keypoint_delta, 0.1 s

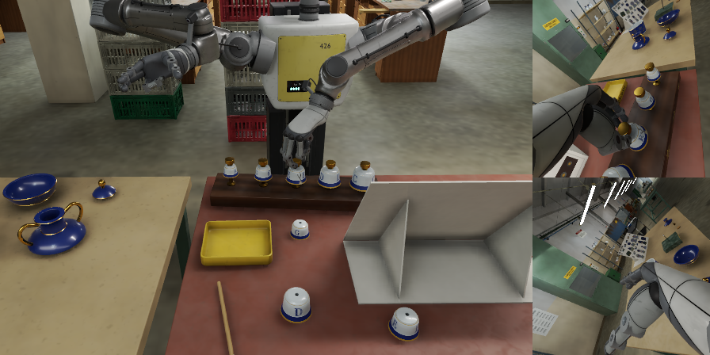R -257 279 870, 9 6 -99, -98 18 -7, 104, tips 9 -10 133, 26 112 135, 7 113 135, -11 44 71. L 77 523 930, 0 100 0, 72 0 69, 22, tips 15 -30 134, 25 -69 135, 7 -68 135, -11 -44 71. Base. Camera 1505, 0 53 85, 100 1 0

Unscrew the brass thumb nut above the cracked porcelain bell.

R500500500500501500500500500t500500500i500500500r500500500 L500500500496501499504501503t500502500i500501500m500504500r500500500 B500500500
